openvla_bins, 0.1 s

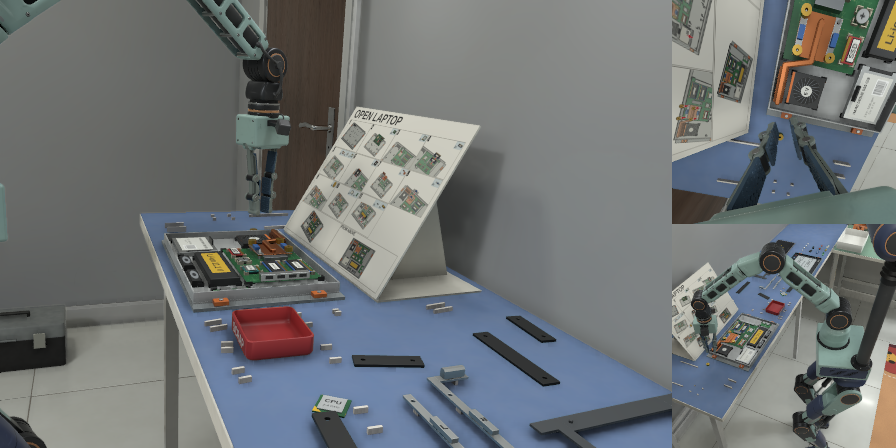R -157 -43 1247, -6 97 24, -64 15 -76, 22. Base. Camera 329, 7 -97 -23

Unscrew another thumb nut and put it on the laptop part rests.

132 131 119 126 163 136 40 128 128 128
